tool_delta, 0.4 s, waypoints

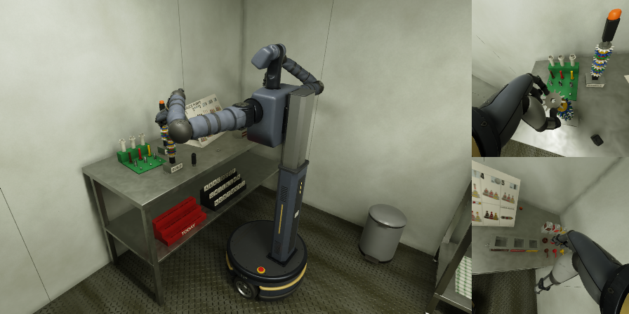R 231 431 1901, 0 100 0, -38 0 93, 96, tips 15 -12 123, 21 106 124, 4 106 125, -13 107 122, -28 104 102. L -356 542 1391, 8 95 30, 99 -4 -14, 20, tips 18 -22 107, 17 -70 108, 6 -45 62, -10 -43 56, -22 -42 51. Base. Camera 1613, 1 46 89, 100 -2 0

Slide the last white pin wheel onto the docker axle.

R500500500t500500500 L506500520499499500485t499495498i501505498m500500500r500500500l500500500 B500500500
